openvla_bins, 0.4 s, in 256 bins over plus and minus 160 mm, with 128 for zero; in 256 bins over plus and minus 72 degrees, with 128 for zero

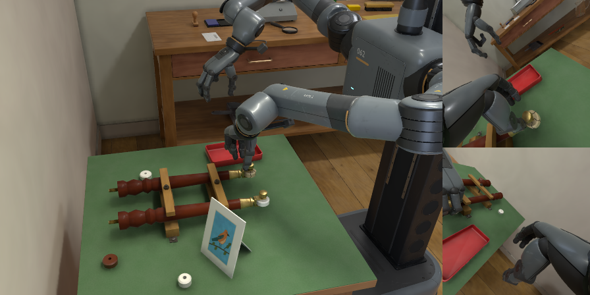R -8 -163 1282, -1 83 55, -91 22 -34, 61, tips 17 8 124, 27 86 125, 6 85 124, -13 41 66. L 57 30 1134, 0 84 55, 33 52 -79, 37, tips 14 -17 124, 26 -70 124, 6 -70 124, -13 -40 67. Base. Camera 1422, 0 -83 -55

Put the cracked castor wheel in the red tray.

128 128 128 128 128 128 164 128 128 128 128 128 128 128 128 128 128 128 128 131 130 125 128 128 128 95 130 124 128 128 128 128 128 128 128 128 128 128 128 128 128
